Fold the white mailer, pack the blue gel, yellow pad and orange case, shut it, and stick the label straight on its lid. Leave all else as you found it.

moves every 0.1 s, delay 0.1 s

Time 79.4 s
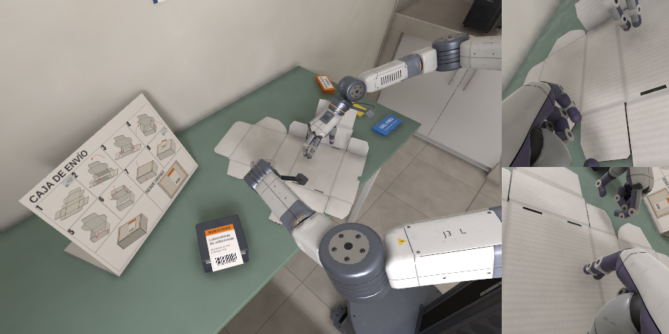C549 R560683432499600499419498441096t515488623i524604625m506606626r490540566l479539559e655614467 L514686393501599512493512401028t516483606i516423608m506456574r490460566l479461559e543613296

R500521499 L500515500e503507506
R502525500501501499500 L500512501e502505506
R502525501t501502501 L500508505e501502505
R503525502m499505501 L500506508500500499500e501502506
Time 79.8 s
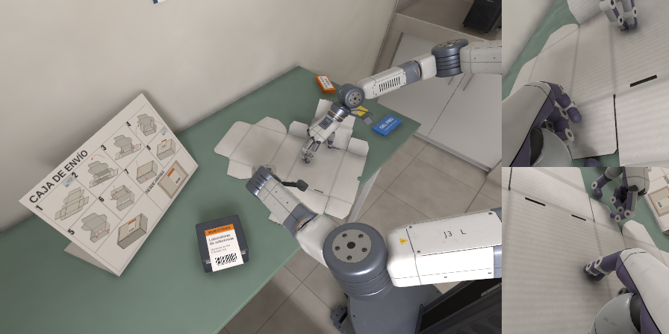C549 R560689431496600498419496442096t514485622i524604625m507604625r490540566l479539559e654617466 L515692393501599512493512401028t516483606i516423608m506456574r490460566l479461559e545616299

Rt502506502 L500504511
Rt502507503m498507502 L501503511
Rt502508503i500503499m498508502 L501500509504501499500
Rt502509503m498509502 L500496508508501498500t500499500
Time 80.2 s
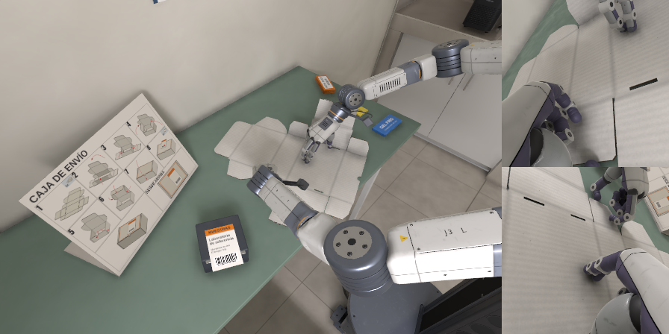C549 R559689431495600499419495442096t514483621i524604625m507602624r490540566l479539559e654617465 L515692395501599512493512401029t516484607i516423608m506456574r490460566l479461560e545616300

R504525502t503509503m497510501 L500492507513500498500
Rt503510503m497511501 L500488507516500498500
Rt503511504i500499500m497511501 L500486506519500498500t501496498
Rt503511504m497512501 L501485508518500497500
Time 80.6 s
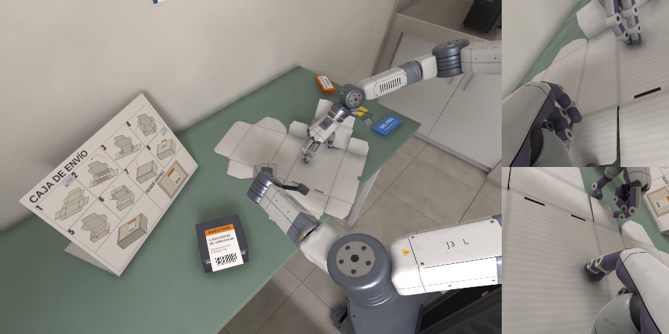C549 R559689431495600499419495442096t514484622i524607624m507603625r490540566l479539559e655617466 L516689395502597526492526404031t515486608i516423608m506456574r490460566l479461560e547621295

Rt503512504 L502486512512499498500t502495497
Rt504512504i500501500m497512500 L503486516
Rm497513499 L505487520502500499500t502496498
L506489523e494492507
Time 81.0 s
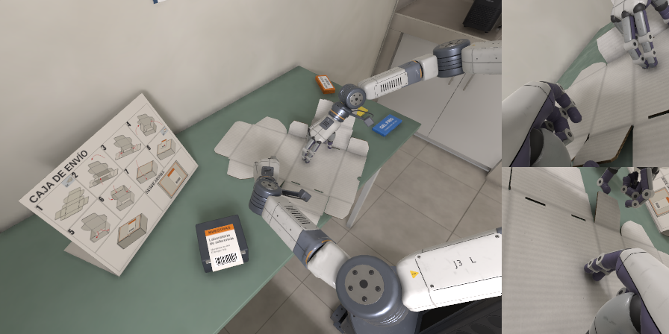C549 R560689431494600499419495442096t514486622i524605624m507604626r490540566l479539559e655617466 L516683396502591541493541409029t515484607i516423608m506456574r490460566l479461560e550625290

Rt505512504 L508493525t502498499
Rt505513504m499502500 L508496527t501500500
Rt505514504m500498501 L510501528t500502501
Rm500495502 L510506529499500499500t500504501
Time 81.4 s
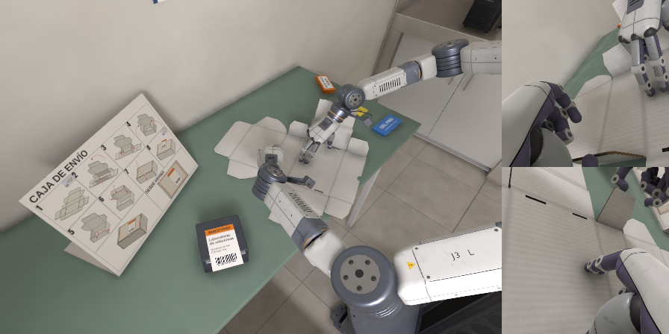C549 R559689431496600500418497442096t514485622i524607624m505617624r490540566l479539559e654617466 L519675404503591542493542410024t517479605i516423608m506456574r490460566l479461560e548621293

Rt505515504i500499500m500492502 L510514529495500500500t499505502
Rm500490503 L509520529490500500500t499507502
Rt505517505m500488503 L508517529487500501500t499504501
Rt504518505m500487503 L507517526485500501500e495479539
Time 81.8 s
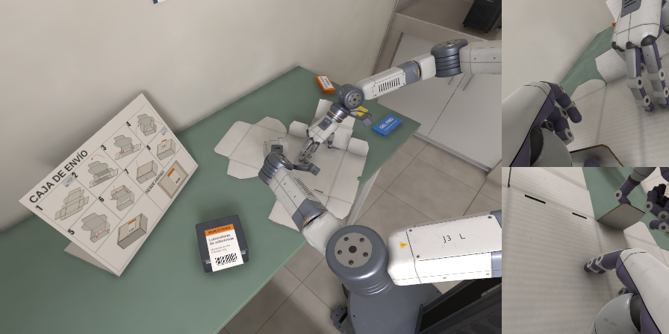C549 R559689431496600500419497442096t515484622i524606624m506616623r490540566l479539559e653616466 L523677412503592538493539408027t517482606i516423608m506456574r490460566l479461560e547620302

Rt504519505m500485503 L506520522486500502500e498482539
Rt504520506i499499501m500483504 L504522518487500501500
Rt504521506m500482504 L502522513490500501500
Rm500480504 L500520509t500500499
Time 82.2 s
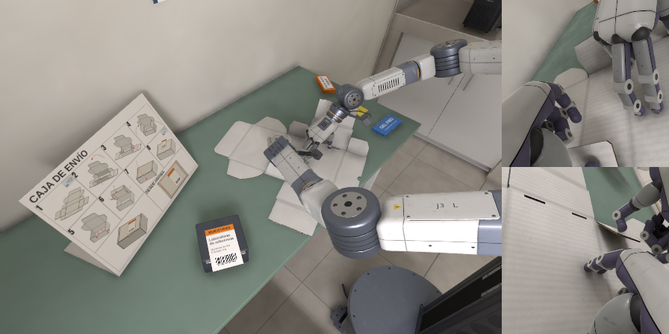C549 R559689431496600500419497442096t516484622i524606624m506616623r490540566l479539559e653617466 L527685421502598519492519402030t516485607i516423608m506456574r490460566l479461560e546613317

Rt504522506m500478504 L499514506t500499499
Rt504523506i498499500m500477504 L498508504499500500500
Rt503524506m500476504
Rm500476504
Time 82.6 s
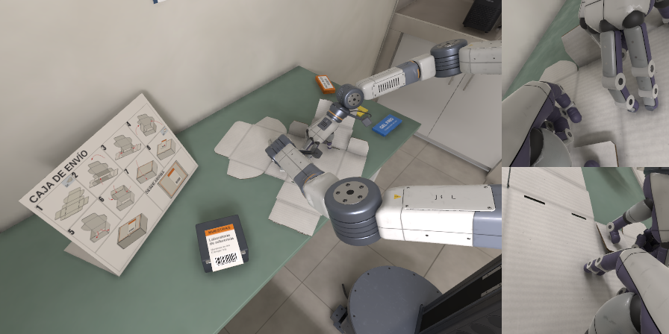C549 R559689431496600500419497442096t516484622i524605624m506613623r490540566l479539559e654617466 L528689422501599514492514401028t516484607i516423608m506456574r490460566l479461560e548615322

Rt503525506m500476504
Rt503526505m500476503
Ri501500500
Rt503526505i501501500m499477503 L496505503
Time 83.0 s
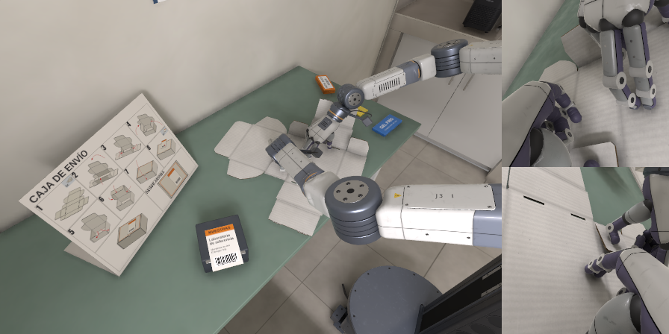C549 R559689431495600500419496442096t516485622i522605624m507609624r490540566l479539559e654617466 L528689422501599514492514401028t516483607i516423608m506456574r490460566l479461560e548614322

Rt503527505 L495506504
Rm499478503 L495506504
Rt503528505 Lt500500499
Rm499478503
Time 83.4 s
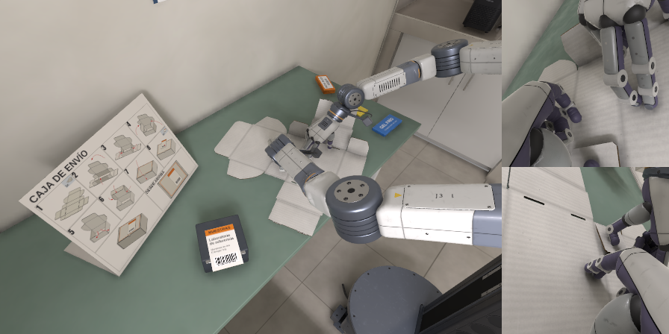C549 R559689431495600500419496442096t515485622i523606624m507607624r490540566l479539559e654617466 L528690423501599514492514401028t516483607i516423608m506456574r490460566l479461560e549615323

Rt503529506
Rm499478504 Lt500501500
L497498503
Rt502529506 L497477503
Rt502528506 L497456500
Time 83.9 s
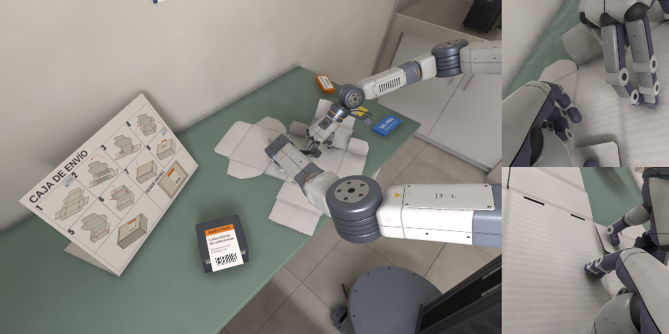C549 R559689431495600499419495442096t515485622i523606624m507607625r490540566l479539559e654617466 L527690423501599514492514401028t516483607i516423608m506456574r490460566l479461560e549615323

L502452492501500499500e476463474
Rm499478503 L510466480503500499500
L519485468505500499500
L525497459506500499500
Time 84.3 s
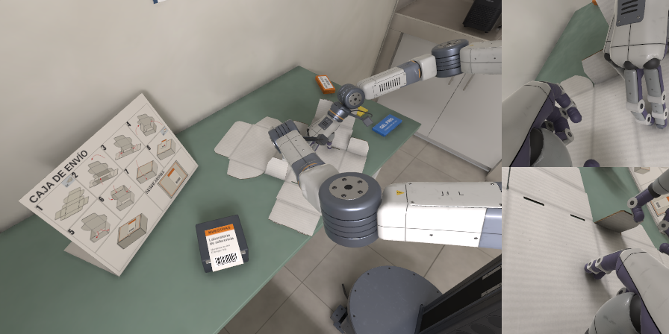C549 R559689431495600499419495442096t515486622i523606624m507607625r490540566l479539559e654617466 L530673419501599516492516402028t516483607i516423608m506456574r490460566l479461560e541603314

L529504454506500498500
Rt502528505 L530505453506500498500e497494448
Rm499478502 L530505454506500498500
L530505454506501498500
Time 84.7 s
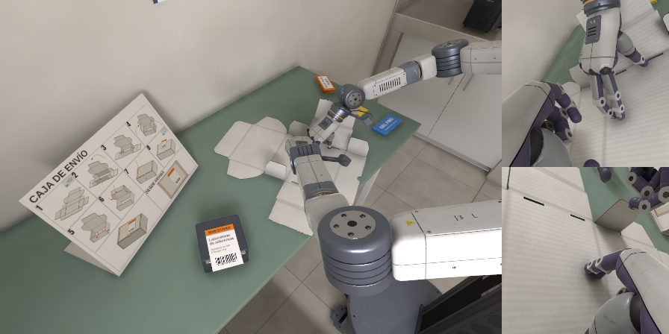C549 R559689431495600499419495442096t515486622i523606624m507607626r490540566l479539559e654617466 L540671405501597523493523403028t516483607i516423608m506456574r490460566l479461560e538599293

L530505454506500498500
L529505455507500498500
Rt502529505 L528507457506500498500
Rt502530506 L523511462505501499500
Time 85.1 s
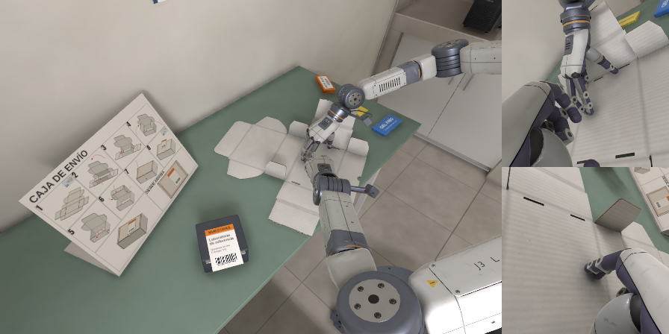C549 R559689431495600499419495442096t515485622i523606624m506606625r490540566l479539559e654617466 L553672386502595532493532405028t516483607i516423608m506456574r490460566l479461560e544605270

Rm499478502 L517523473504500499500
L509535484
Rt502529506m499478502 L503547494501500499500
L498548500
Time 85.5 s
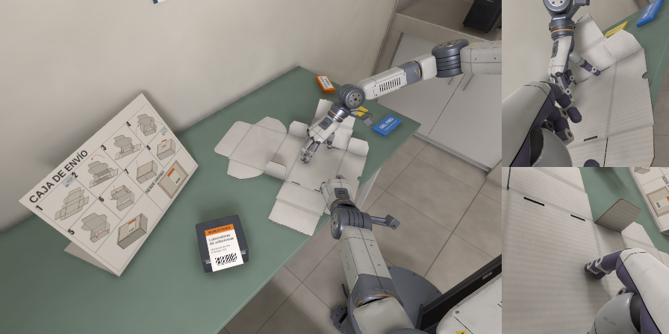C549 R559689431495600499419495442096t515485622i523606624m506606625r490540566l479539559e654617466 L563679372502592539494539408028t516483607i516423608m506456574r490460566l479461560e553611257

L498539502
L498524504
L499511506
L499504509
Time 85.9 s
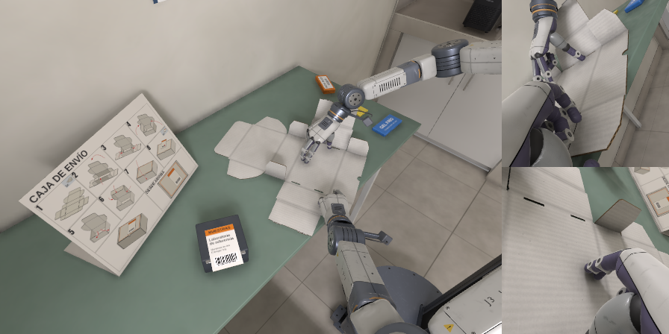C549 R559689431495600499419495442096t515485622i523606624m506606625r490540566l479539559e654617466 L564693371503592539493540408028t516483607i516423608m506456574r490460566l479461560e554617261

L500502511
L500502511
Rm499479502 L499499507
Rt503530505 L498496504
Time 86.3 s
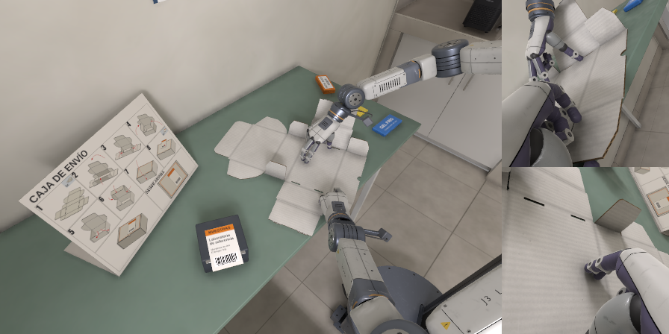C549 R559689431495600499419495442096t515485622i523606624m506606625r490540566l479539559e654617466 L565694374503592539493539408028t516483607i516423608m506456574r490460566l479461560e555620262

L497490502
L498487504
L498483505502500499500
Rm500479502 L499483507503500499500
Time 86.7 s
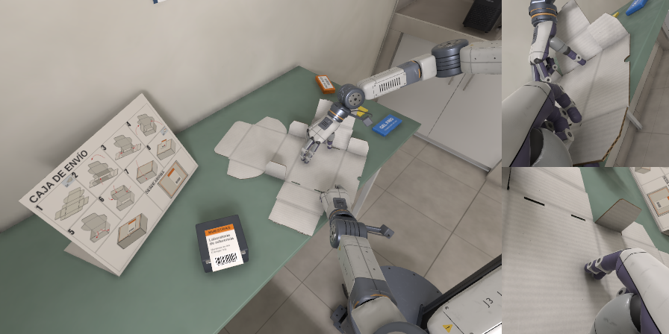C549 R559689431495600499419496442096t515485622i523606624m506606625r490540566l479539559e654617466 L565690375503592539493539408028t516483607i516423608m506456574r490460566l479461560e555619261

Rt503531505 L500483509
L501485511
Rm499478502 L502485514t500499500
Rt502530505 L503486516
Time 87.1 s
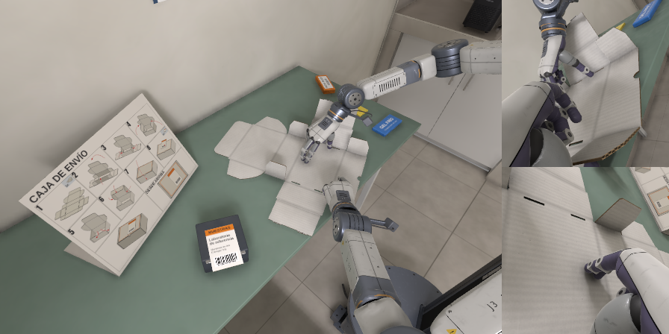C549 R559689431495600500419496442096t515486622i523606624m507607625r490540566l479539559e654617466 L566684377503591542493542410028t516484607i516423608m506456574r490460566l479461560e556619260

Rt502529505 L505488519
Rt502528505 L506491521
Rt502527505 L507496524
Rt502525505 L508501526499500500500
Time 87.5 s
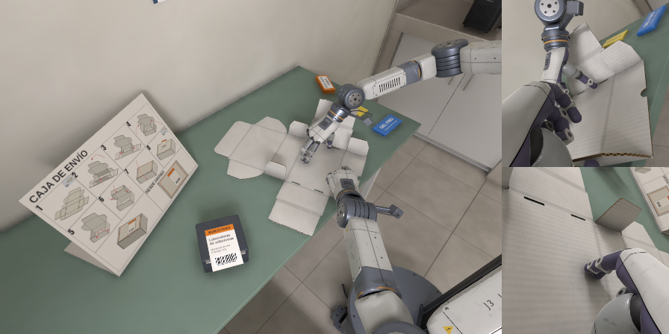C549 R559689431495600500419496442096t515485622i523606624m506607625r490540566l479539559e654617466 L568678382503591542493542410028t516483607i516423608m506456574r490460566l479461560e556622263

Rt501524505 L508507527495500500500
Rt501523505 L508512527490500500500
Rt501523505 L507516527486500501500
Rt501522506 L506519525485500501500t500501500
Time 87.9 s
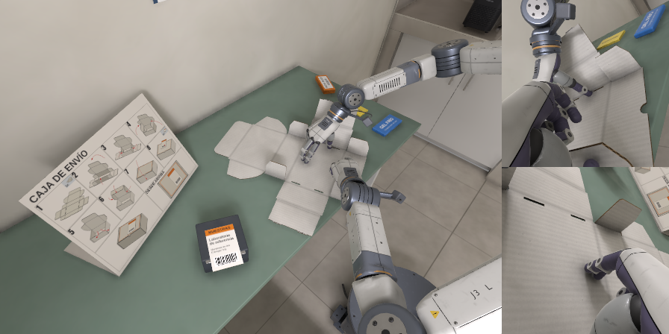C549 R559689431495600499419495442096t515484622i523606624m506606625r490540566l479539559e654617466 L573678392503593537493537407027t516483607i516423608m506456574r490460566l479461560e557629272

Rt501522505m500480503 L505521522485500501500
Rt501521505 L504522518487500501500
L502521514491500501500t500500499
L500519509495500500500
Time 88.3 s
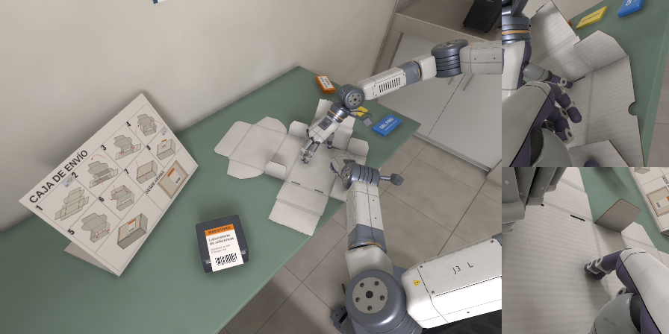C549 R559689431495600499419495442096t515484622i523606624m506605625r490540566l479539559e654617466 L575685398502598520493521402028t516484607i516423608m506456574r490460566l479461560e556632287

L498513505
L498507503499500500500
Rt501520505m499481503
Lt500501500
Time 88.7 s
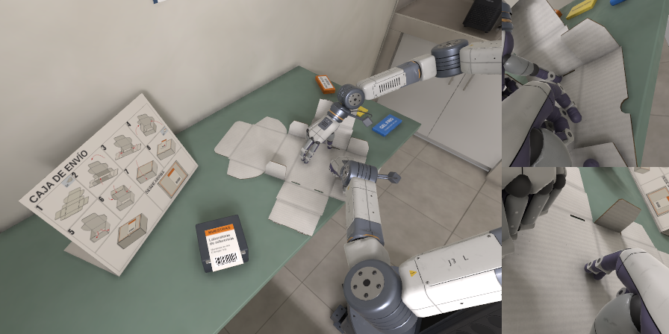C549 R559689431495600499419495442096t514484622i523606624m506605625r490540566l479539559e654617466 L576690401501599514493514401027t516482606i516423608m506456574r490460566l479461560e557634291

Rt501519505
L497490503
L497470503500499499500
Rt501519505m499482504 L499461503500493499500t501501500
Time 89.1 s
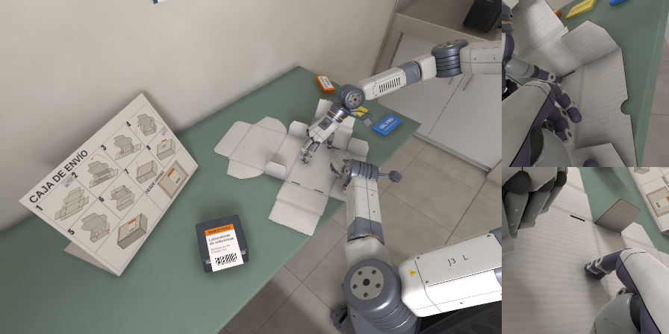C549 R559689431494600499419495442096t514484621i523606624m506605625r490540566l479539559e654617466 L577687401501599514492514401028t516483606i516423608m506456574r490460566l479461560e557633291

L501470502499486499500
Rt501518505 L506487501499474499500
Rm500483503 L508498502499461500500
L511508502499450500500t499500500e555548518
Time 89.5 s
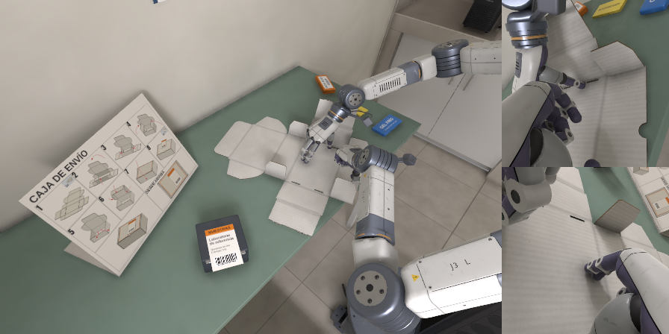C549 R559689431494600499419494442096t514484622i523606624m506605626r490540566l479539559e654617466 L579677400498599513516513402028t517483607i516423608m506456574r490460566l479461560e559635290

L511513502499443500500e565546529
Rt502518505m499484502 L510517502499447500500e562536532
L508520502499457500500e554526529
L504526502499472500500e536515519
